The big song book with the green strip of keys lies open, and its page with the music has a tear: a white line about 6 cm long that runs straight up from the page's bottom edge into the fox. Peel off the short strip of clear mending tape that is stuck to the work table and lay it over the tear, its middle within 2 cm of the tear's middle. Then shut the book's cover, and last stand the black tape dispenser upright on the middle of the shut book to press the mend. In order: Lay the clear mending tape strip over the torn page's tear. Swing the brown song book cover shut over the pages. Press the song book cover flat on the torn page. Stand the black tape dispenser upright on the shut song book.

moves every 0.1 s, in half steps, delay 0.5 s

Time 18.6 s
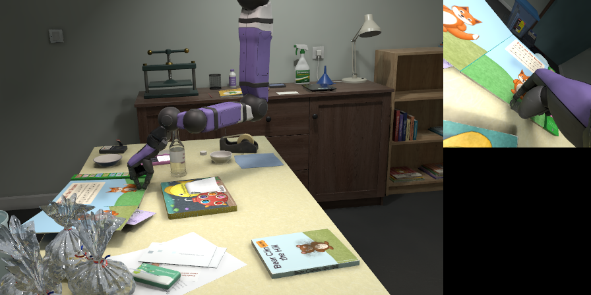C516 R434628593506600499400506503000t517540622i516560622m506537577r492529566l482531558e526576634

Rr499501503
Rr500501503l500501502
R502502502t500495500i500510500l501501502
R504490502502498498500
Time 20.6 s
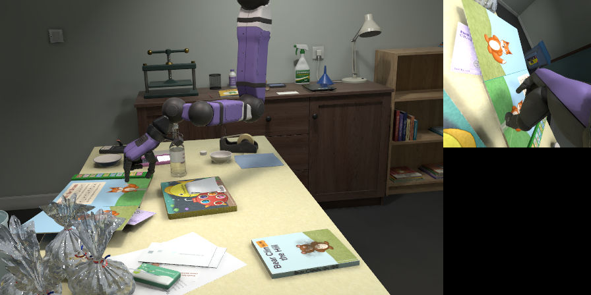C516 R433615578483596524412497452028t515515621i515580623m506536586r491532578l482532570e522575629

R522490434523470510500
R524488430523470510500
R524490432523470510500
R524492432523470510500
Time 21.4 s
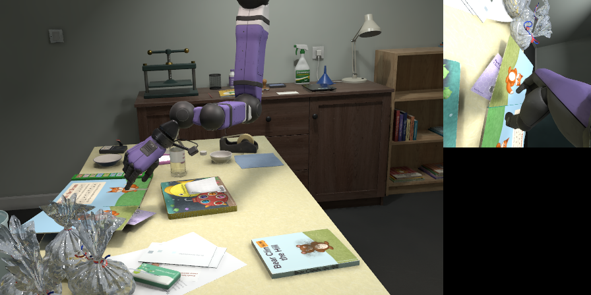C516 R437610554457582537441506419028t515515621i515580623m506536586r491532578l482532570e519573617

R521508421523470508500
R521512419523470508500
R521514421523470508500
R516520433523470508500
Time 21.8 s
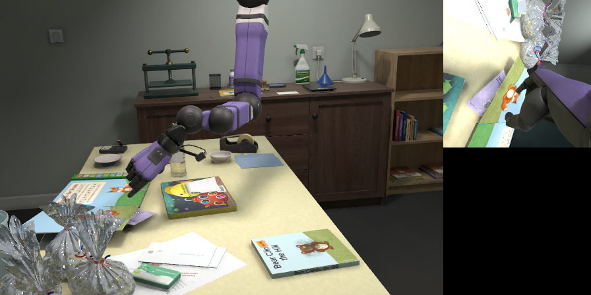C516 R441609539443572540459517411028t515515621i515580623m506536586r491532578l482532570e518571608

R508534449523470508500
R494552473521468508500
R489560489517470507500
R490544503512480503500
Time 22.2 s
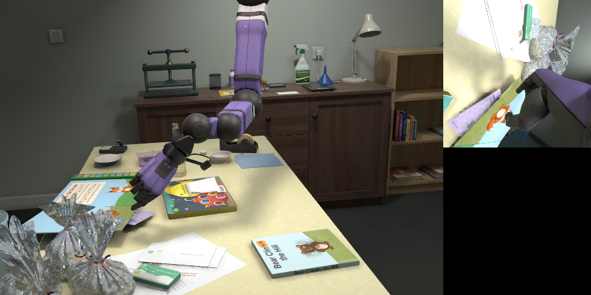C516 R445611523432562539476531408028t515515621i515580623m506536586r491532578l482532570e518566597

R496518502504492500500
hold
hold
R498500500
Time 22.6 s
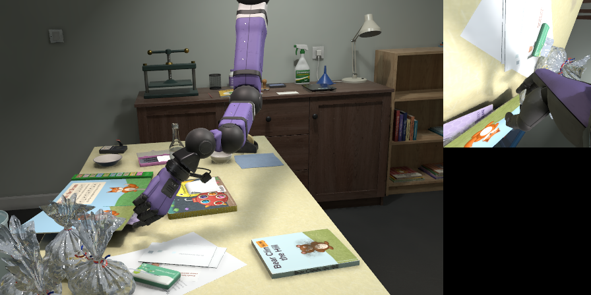C516 R445618514421552532493545411028t515515621i515580623m506536586r491532578l482532570e517562589

R484500499
R470502500
R462502501
R464500501
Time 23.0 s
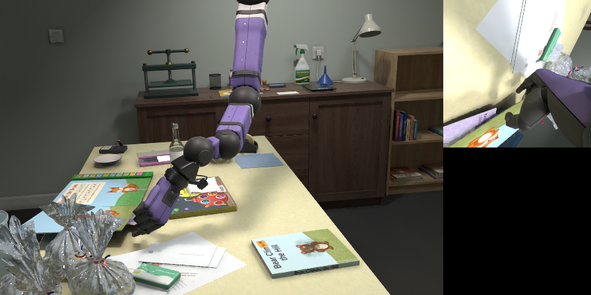C516 R444622514418550529498548412028t515515621i515580623m506536586r491532578l482532570e516563590

R472488502498502500500
R480472504494504500500t500501500i500498500
R491444513484508499500t500504500i500493500r500499499l501500500
R494418524478512496500t501512498i501485499m500499496r500499496l501500498
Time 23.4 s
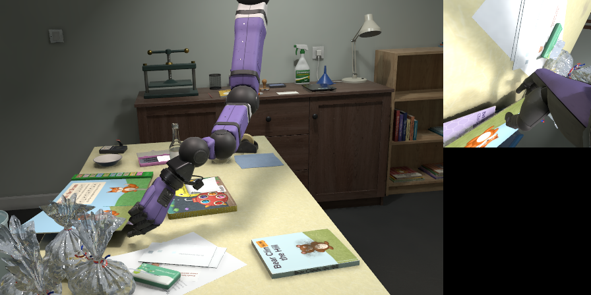C516 R440622514418550529498548412028t515515621i515580623m506536586r491532578l482532570e515562590

R497404538472516496500t502523495i502474496m500498496l502499496
R496400548470518496500t502525493i503473494m500498496r500499496
R499406562470520496500t502523492i503475492m500498496r500499496l502500496
R498410570472520496500t499488504i498516503m500502504r500501503l499501504
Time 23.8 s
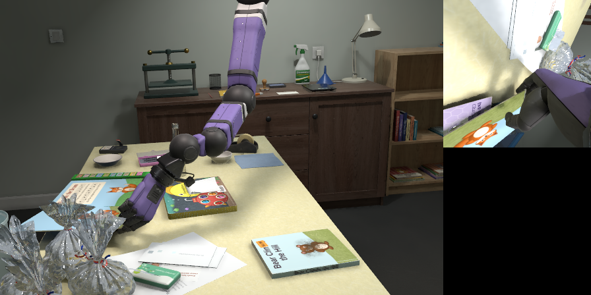C516 R435619514419551529497546411027t515516621i515580623m506536586r491532578l482532570e512562590

R498418578470520496500t499481506i497524504m500501503r500501503l499501504
R497426586470520496500t499480506i497525504l499501504
R494440596468520493500t499492502i499512501m500501502r500500501l500501502
R492448600468522493500t500501500i500499500
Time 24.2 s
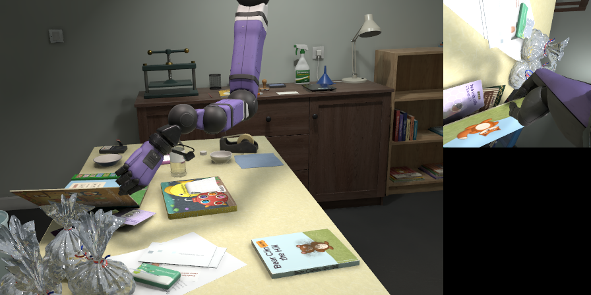C516 R435600522424559527488528405000t516538617i517554619m506534582r491531575l483531566e515567599

R487462605468522495500i500494500
R487476605468524495500
R489492605470526498500i500497500l500500501
R490502599472528500500t500499500i501500500
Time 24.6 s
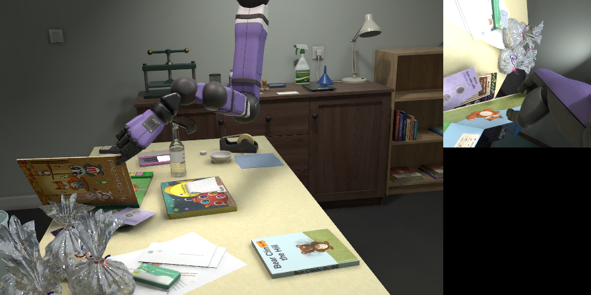C516 R435584538429567523476508403020t515521622i515576623m506535585r491531577l482532569e517571609

R488516595474530502500t500499500
R486528591476532502500t500498500i500502500
R487542587476532502500t500497500i500503500
R489552585476532502500
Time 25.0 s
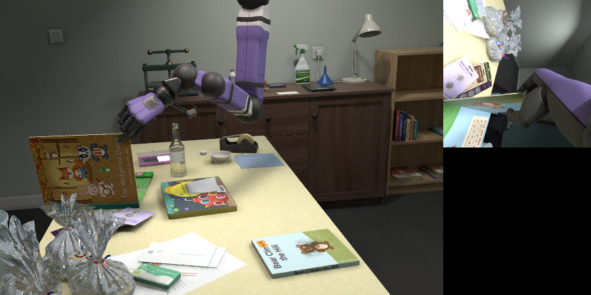C516 R433577559435574517461487409016t515523622i515572623m506536586r491531578l482533570e521574624

R491566582480534502500t500495500i500505500
R492578572482534500500t500498500i500502500m500502504
R491586559486536501500t500494500i499506500
R489584557486538503500t500499500i499501500m500502505
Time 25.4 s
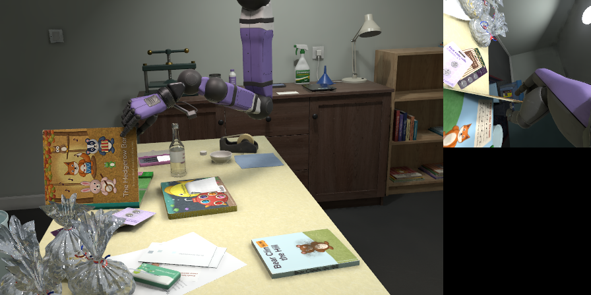C516 R431581578438577517443471423017t515522622i515573623m506536585r491531578l481532570e531575640

R490584545488538503500t500493500i500507500
R493584540488536501500t500494500m500500502
R494576528492530501500t500494500m500499499
R494568520494522501500t501496500
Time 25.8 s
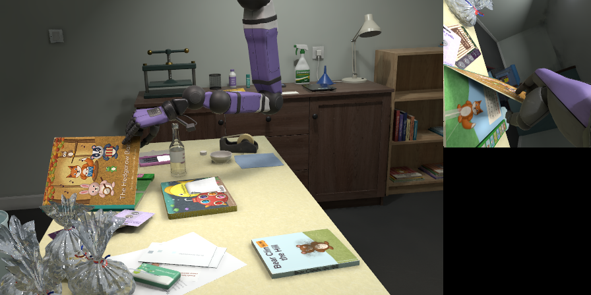C516 R430593594442579519428461443023t515518622i515577623m506536584r491531578l481532570e541574649

R499558512496516500500
R503548508496510500500
R508532505498506500500t500500499
R514522503
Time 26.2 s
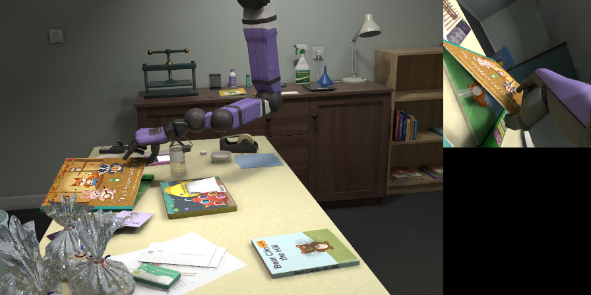C516 R428610603447581526417456467034t515511622i515583623m506537588r491531578l481532570e540574650

R514512501500502500500
R516508499t500501500
R518508501
R518504500
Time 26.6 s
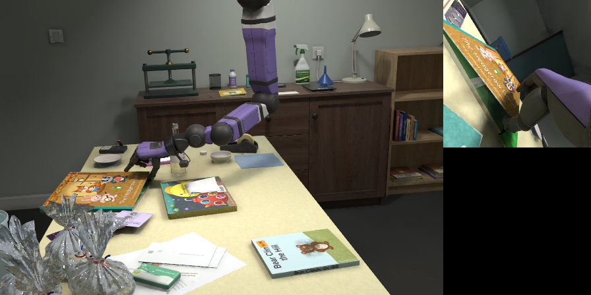C516 R428621606449581528414454476037t516508622i515584623m506536587r491531578l481532570e537574647

R512502501t500501501
hold
hold
hold
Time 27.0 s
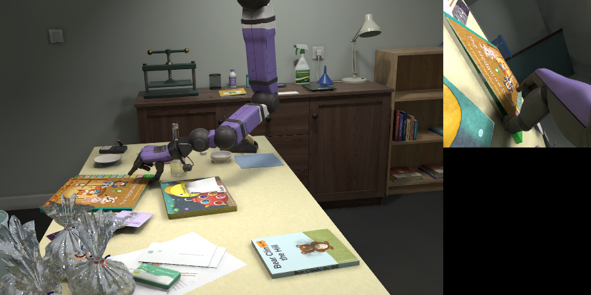C516 R431624606449581529414454478036t515509621i515584623m506536587r491531578l481532570e537574648

R500456502
R499412510498502498500t500496499i500505499
R495396534490506495500t500487500i500513498
R493408558485512493500t500481500i500518496
R492414578483516491500
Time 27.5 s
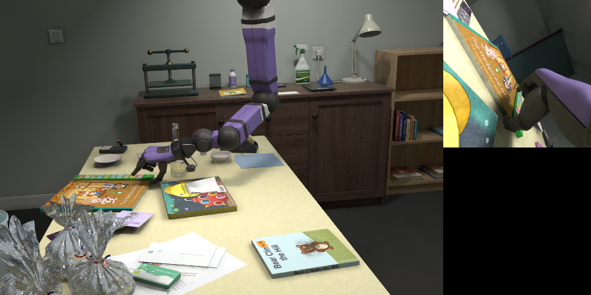C516 R433624606449581529414454478035t515510622i515584623m506536587r491531578l481532570e537574650

R489418581481518488500
R491428588479520490500i500503499
R495440590479520490500
R504460591481522490500
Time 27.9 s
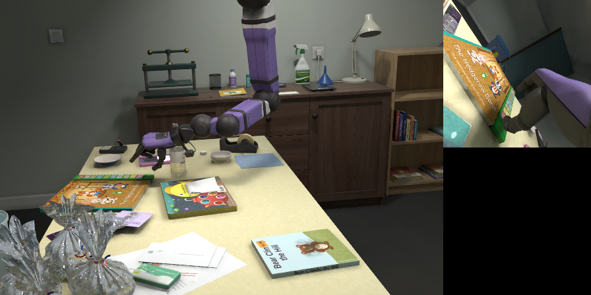C516 R433611609451583527413455480042t515506622i515589622m506536587r491531578l481532570e539574652

R506476591483526493500
R514498594483530493500
R518514598483532493500
R524530598485534493500
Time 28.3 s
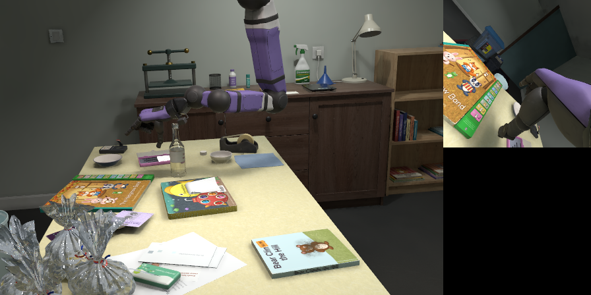C516 R432595625460589521408460497064t515490622i515603619m506536587r491531578l481532570e546573650

R526538598485534493500
R528542599484536495500
R530544601484536495500
R528542601485536493500
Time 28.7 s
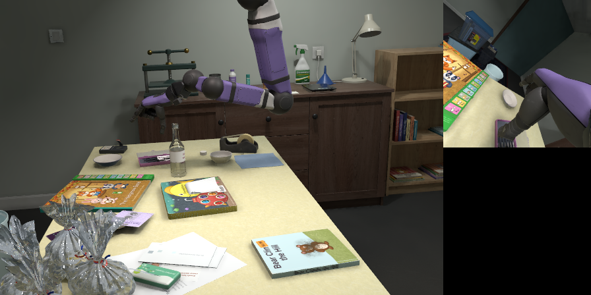C516 R434589643469594514407467518064t515490622i515603619m506536587r491531578l481532570e550573644

R528542601485536493500
R528540599484536495500
R534540595484536495500
R541534586486536495500
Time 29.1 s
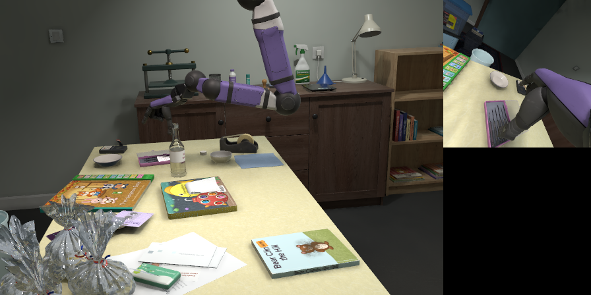C516 R439596662477597509413475543064t515490622i515603619m506536587r491531578l481532570e554572636

R550528572488536495500
R566520554490536497500
R575510538492538497500
R589502519494538500500
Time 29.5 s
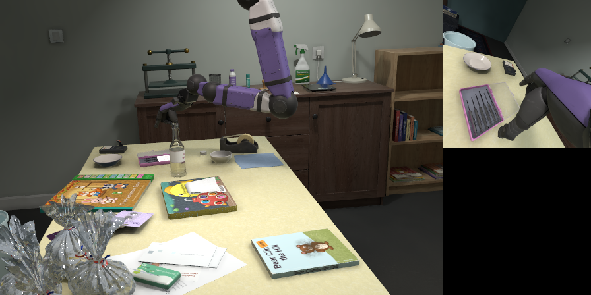C516 R445605682483598503426485565064t515490622i515603619m506536587r491531578l481532570e549573627

R596496508496538500500
R606494499498540500500
R607490495498540500500
R609490493498540500500
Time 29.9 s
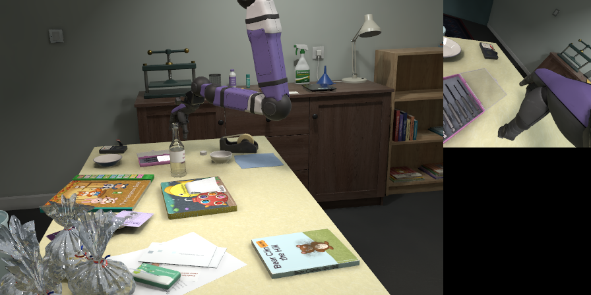C516 R455611696485599498444493583064t515490622i515603619m506536587r491531578l481532570e545573624

R611490493498540500500
R609490495498540500500
R609490495498540500500
R609490495498540500500
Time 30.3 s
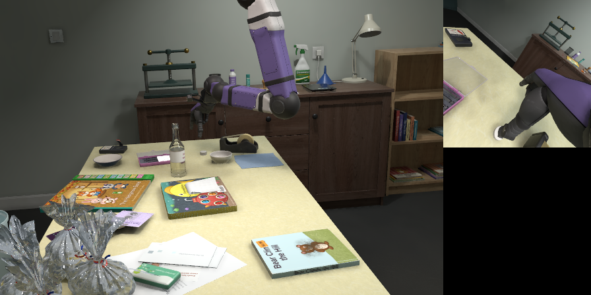C516 R474610698484599498469497595064t515490622i515603619m506536587r491531578l481532570e552571619

R605490495498536500500
R569494496498524500500
hold
R502500504
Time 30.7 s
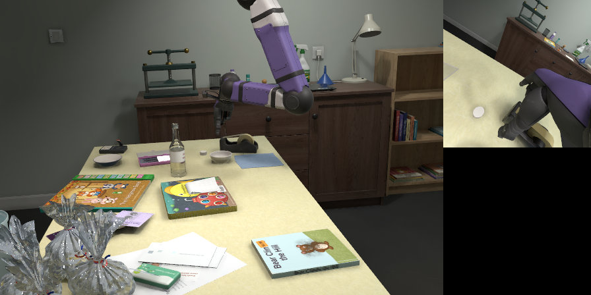C516 R496608697483599501496498600064t515490622i515603619m506536587r491531578l481532570e562566614

hold
hold
hold
hold
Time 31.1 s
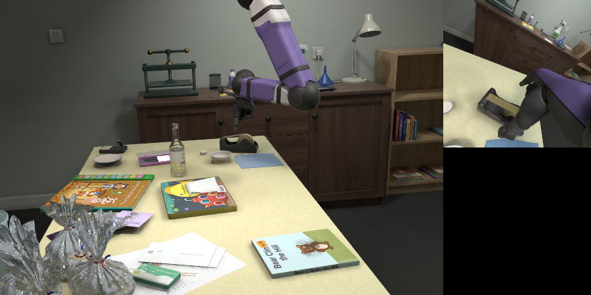C516 R515606695483598503520500598064t515490622i515603619m506536587r491531578l481532570e563562603

hold
Ri501500500m500502504r500500501
Ri503500500m499514520r499504515l500501506
Ri505500501m498534533r496523536l497512524
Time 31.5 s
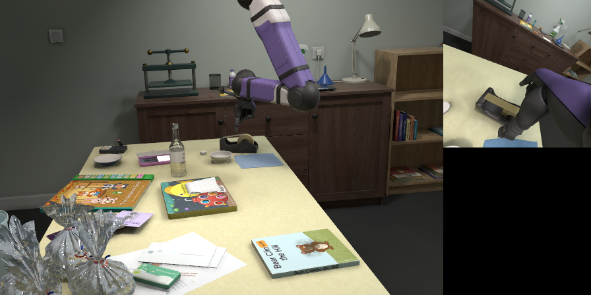C516 R515606696483598504520500598064t515490622i515603619m506536587r491531578l481532570e563562603

Rm498553531r495557541l492539534
Ri503500500m499550518r496561528l491558525
Rm499533505r499552508l493556506
Rm500520500r501524498l497531496
Rm500510499r501512497l500515494
R500504500t500504499i500496501m500498499r501501498l500502499
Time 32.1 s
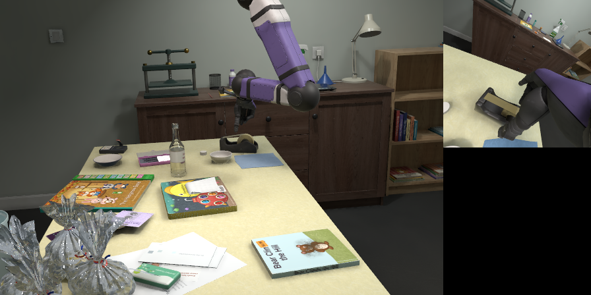C516 R515606696483598504520500598075t515490622i519603619m505557613r489542603l480537585e563562604

R498526502m500497499r500498499l500501500
R496550502t500504500m500496500r500496500
R496564500t500506500m500496500r500495500
R498562500m500496500r500495500l500498501
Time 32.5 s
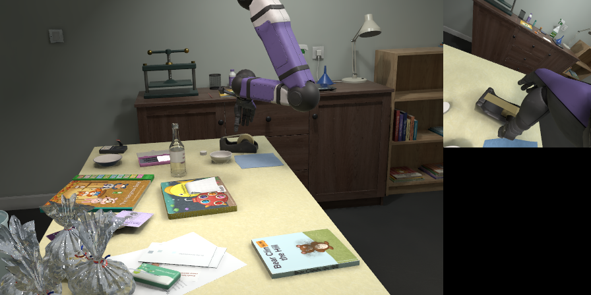C516 R515606696483598504520500598093t515491622i521603619m504601624r487601621l472596601e563562604

R498558498i500498501l500497502
R498552498i500495502
R500544500
R500534500i500497501
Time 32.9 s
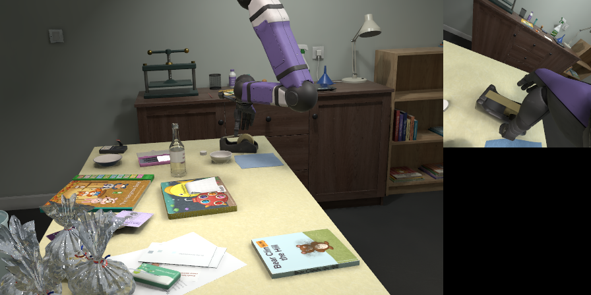C516 R515612696483599503520500598089t515495622i521599620m504599623r487600620l472598600e561561599

R500520500
hold
hold
Rt499504500i500496501m500495500r500496500l501497501
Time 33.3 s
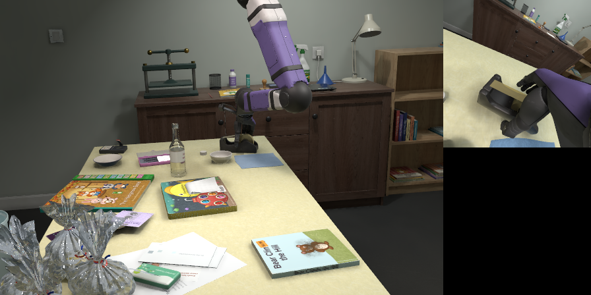C516 R514624696483599503520500598081t516500622i521596621m504596623r487595620l472595602e555561594

Rt499505500i500495501l501496502
Ri500495501m500495500r500495500
Rt500504500i500495501m500495500r500495500
Rt500503500i500495500m500495500r500495500l500497501
Rt500503500i500495500m500495500r500495500l500496501
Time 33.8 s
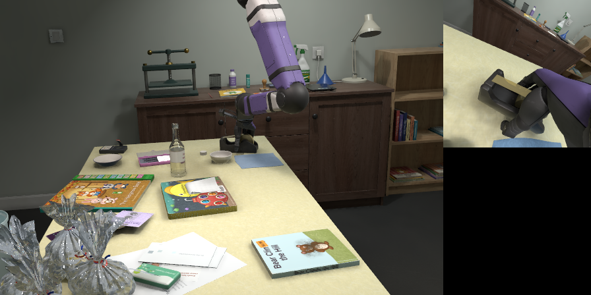C516 R514627696483598504520500598080t516500622i521595622m504596623r487595620l472595602e553561593

Rt500503500i500496500m500495500r500495500
Rt500503500i500495500m500495500r500495500l500499500
Rt500503500i500494500m500495500r500495500l500502500
Rt500503500m500495500r500495500
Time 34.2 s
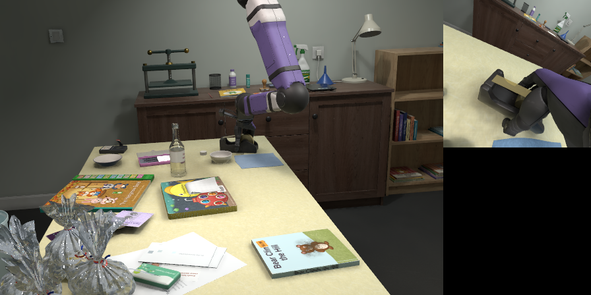C516 R514627696483598504520500598070t515505622i521589623m504590623r488590620l472591604e553561593

Rt500504500i500501500m500495500r500495500
Rt500501500i500499500m500499500r500494500l500497501
Rt501515498i500491500m500496499r500498500l500488503
Rt502530493i500482498m500492498r500496499
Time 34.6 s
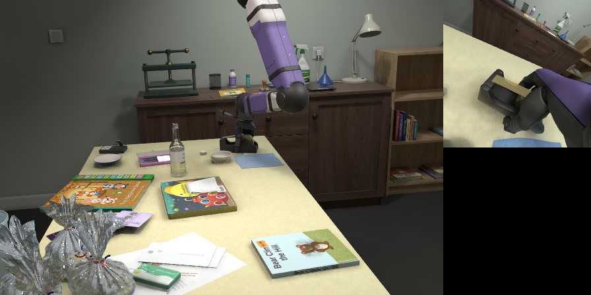C516 R514627696483598504520500598060t515508622i521583623m504584623r488584620l472587605e553561593

Rt504541487i500477497m500488497r500494499l500499500
Rr500494499l501501500
Rt503542486i499476496m501487497l501502499
Rt503541486l500502499
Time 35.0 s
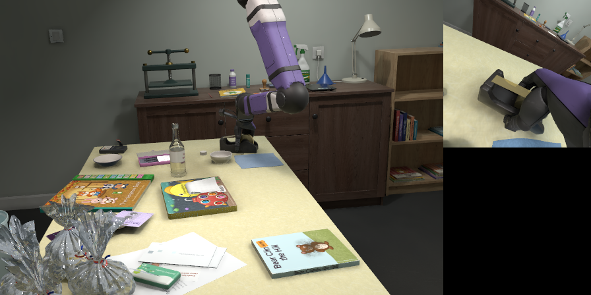C516 R514627696483598504520500598056t515510622i521582623m504581623r487580620l472588605e553561593

Rl500499500
hold
R500486500
R500458500l500503499
R492436501502498500500
R476428502502492500500
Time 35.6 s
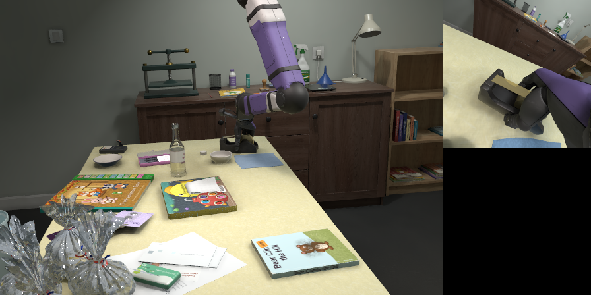C516 R514627696483598503520500598052t516513623i520580623m504580622r487580619l472586605e553561593

R452442496500484500500t502541485l500503499
R426460492500476500500
R409472488500470500500
R395476485500464500500l500503499
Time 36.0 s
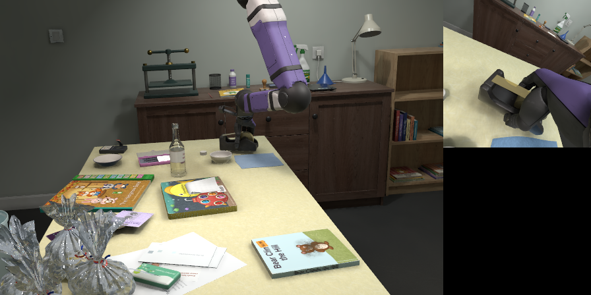C516 R514622695483598503520500598052t516513623i520580623m504580622r487579619l472586605e555561594

R387476483500460500500
R381476482500458500500
R381474482500458500500
R386476476498458500500
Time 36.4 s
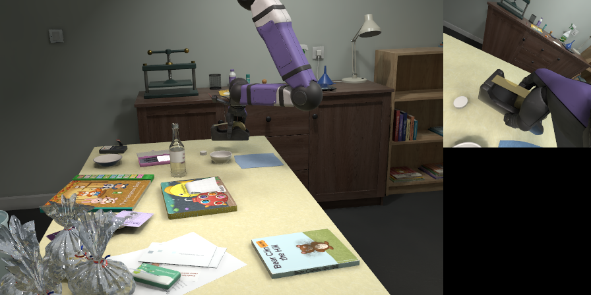C516 R504613694483598502508500600052t516513623i520580623m504580623r487579619l472589604e566563608

R392480467498458500500
R399486455500460500500
R404488444500460502500
R409492432500460502500t501540485r501494500l500501500
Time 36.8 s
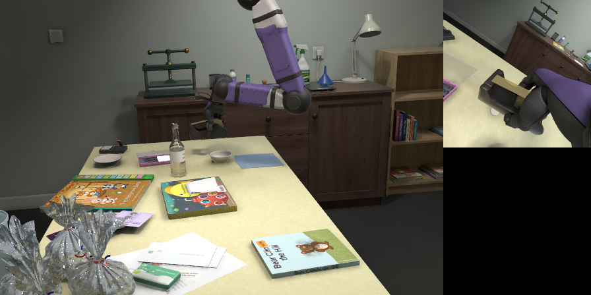C516 R481609691483599497481499598052t516513623i520580623m504580623r487579619l472592603e561569625

R416496423500458500500
R419498415500458500500
R421498411498460502500
R423498409498460502500r501493499l500498501
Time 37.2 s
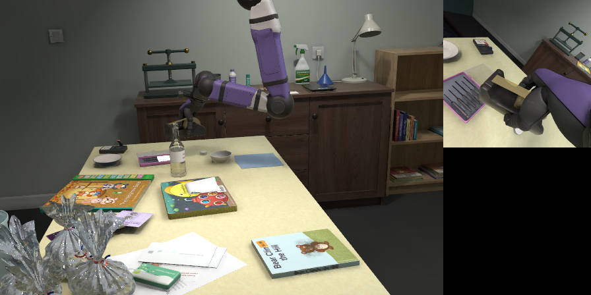C516 R460606684485599493454500589052t516513623i520580623m504580623r487579619l472592603e548573632

R423498407498462500500
R426496403500466500500
R430496400500472502500i500476496l500498501
R440498399498480502500
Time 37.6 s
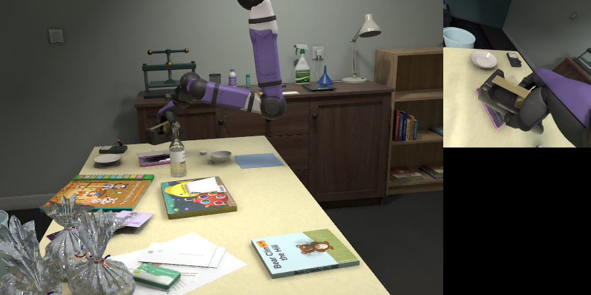C516 R443606668488599489430500572052t515513623i520580623m504580623r487580620l472593603e542575635

R444498397498486502500
R449496391498492500500l500498501
R451494388500496500500
R455496388500498500500
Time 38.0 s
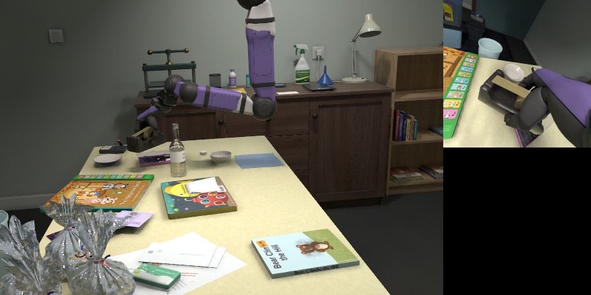C516 R427606649492599486415500552052t515513623i520580623m504580623r488580620l472591604e534575637

R455498390500498500500l500498501
R457498390
R453494388498498500500
R455494388l500498501
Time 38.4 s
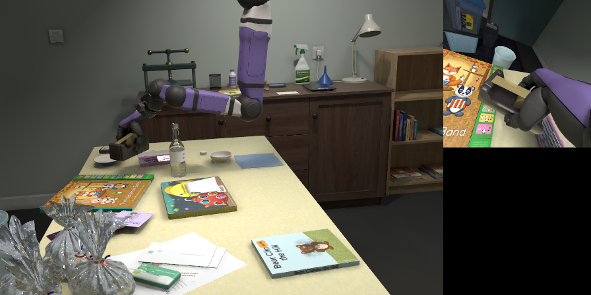C516 R416606628492599485410500544052t515513623i521580623m504580623r488580620l472588605e521575634

R458496400500498500500
R475496436
hold
R500498502
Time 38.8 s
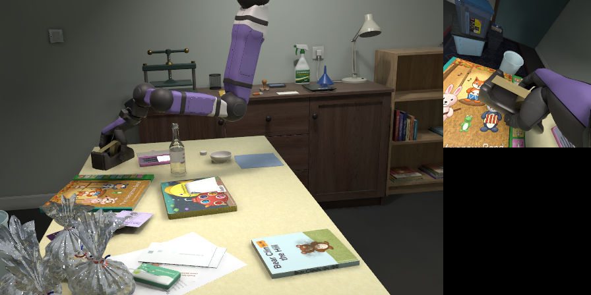C516 R407607606492599485410500543052t515513623i521580623m504580623r488580620l472587605e507573625

hold
hold
R500514502
R502542500
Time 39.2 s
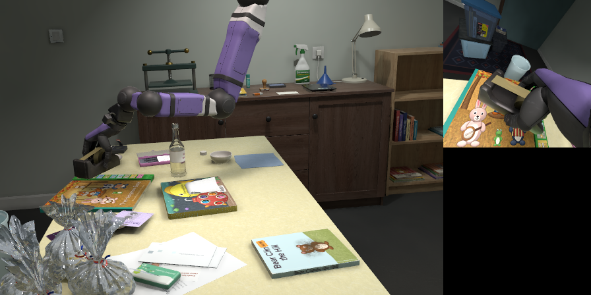C516 R400606589492599485409500542052t515513623i521580623m504580623r488580620l472585605e498568614

R504560502
R502560500
R500548500
R500536500
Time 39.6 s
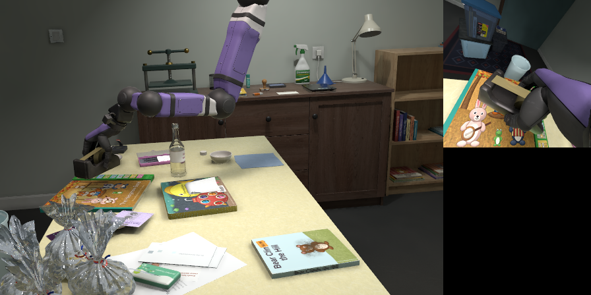C516 R400607589492598484409500542052t515513623i521580623m504580623r488580620l472585605e498568614

R500524500
R500518502
R498510500
hold
